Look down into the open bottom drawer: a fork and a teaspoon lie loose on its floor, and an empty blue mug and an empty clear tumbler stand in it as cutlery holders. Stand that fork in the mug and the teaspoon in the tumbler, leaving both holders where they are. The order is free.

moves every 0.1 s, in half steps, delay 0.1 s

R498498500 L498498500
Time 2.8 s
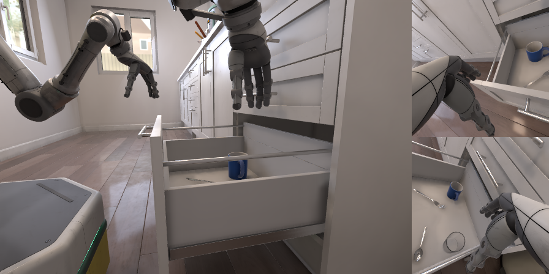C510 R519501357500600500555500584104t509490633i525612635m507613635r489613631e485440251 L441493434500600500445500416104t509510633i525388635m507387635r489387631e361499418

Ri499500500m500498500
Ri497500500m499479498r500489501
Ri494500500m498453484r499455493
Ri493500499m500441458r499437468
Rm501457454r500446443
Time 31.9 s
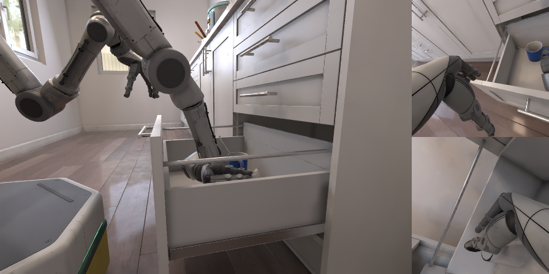C510 R521546365589485457459514410009t515529634i517561637m507547571r489545563e473480376 L441493434500600500445500416104t509510633i525388635m507387635r489387631e362499418

Rt500501500i499503499m500500506r500500505
R498494500t500501500i500501500m500499504
R496478502500500504500t500498500i500504500m500500502r500500502
R494458506500500512500t499495500i500506500m500500501
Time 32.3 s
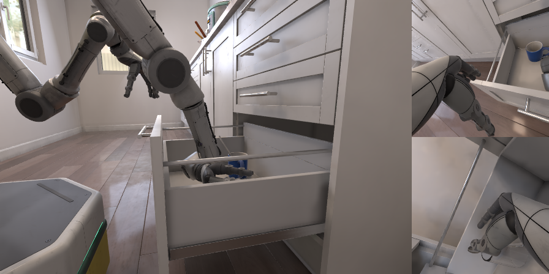C510 R521546365589485457459514410016t515527634i516570636m507547579r489544570e474479377 L441493434500600500445500416104t509510633i525388635m507387635r489387631e362499418

R491432514499500520500t500496500m500500501
R489414522501500526500t500501500i500501500
R489416534507502530500t500498500i500503500
R488422548511502532500t499495500i500506500
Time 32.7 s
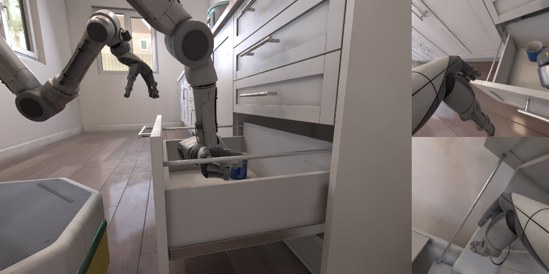C510 R519534368591499458459508409022t514523634i516576636m507547580r489543571e490460380 L441493434500600500445500416104t509510633i525388635m507387635r489387631e362499418

R486426555511502534500t499491500i500510500
R486424557513502535500t499490500i500511500
R490428554515502533500
R492434548515500531500t500497500e524418499
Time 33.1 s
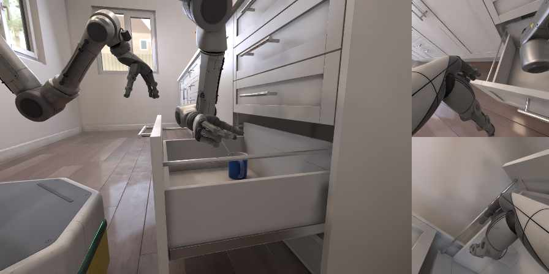C510 R516519379588526460457505410034t513516634i516585636m507547580r489543571e500438382 L441493434500600500445500416104t509510633i525388635m507387635r489387631e362499418

R494444540513500529500e514424505
R495454532509500522500e508442504
R495474518
R498490504502500502500
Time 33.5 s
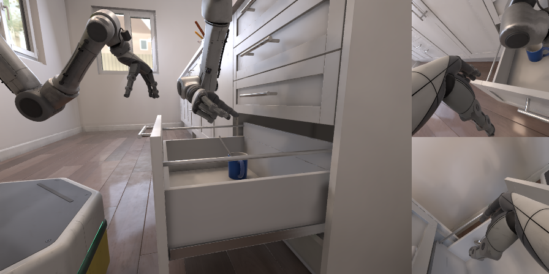C510 R514508388580548464456505410039t512513634i516589636m507547580r489543571e504422382 L441493434500600500445500416104t509510633i525388635m507387635r489387631e361499418

R500496500500500500500
hold
R498498500
hold
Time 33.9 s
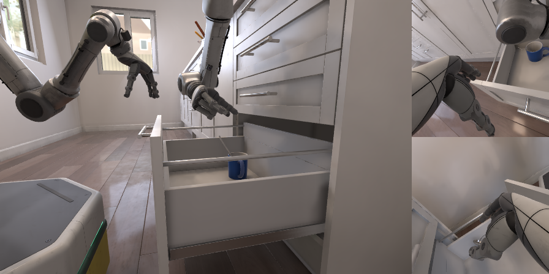C510 R515507389579550464456504410039t512513634i516589636m507547580r489543571e504421382 L441493434500600500445500416104t509510633i525388635m507387635r489387631e362499418

hold
hold
hold
hold
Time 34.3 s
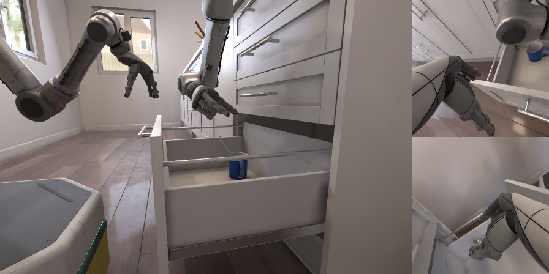C510 R514507389579549464456504410039t512513634i516589636m507547580r489543571e504421382 L441493434500600500445500416104t509510633i525388635m507387635r489387631e362499418

hold
hold
hold
hold
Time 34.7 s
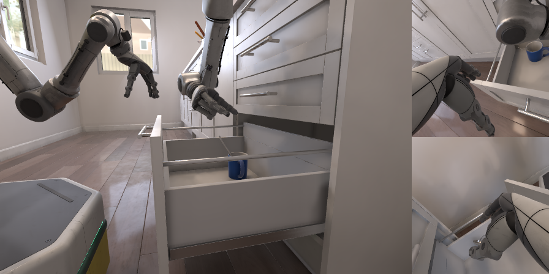C510 R514507389579549464456504410039t512513634i516589636m507547580r489543571e504421382 L441493434500600500445500416104t509510633i525388635m507387635r489387631e362499418

done
